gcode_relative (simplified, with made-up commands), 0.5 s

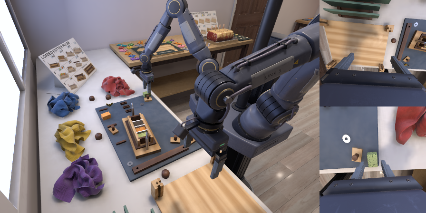R 294 -478 864, 0 0 -100, 3 -100 0, 50. L 471 250 1064, 0 0 -100, 0 -100 0, 110. Base. Camera 743 493 1486, -40 -71 -58, -88 48 2

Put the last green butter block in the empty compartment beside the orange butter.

T1 G91 G1 X1.3 Y-0.1 Z-16.9
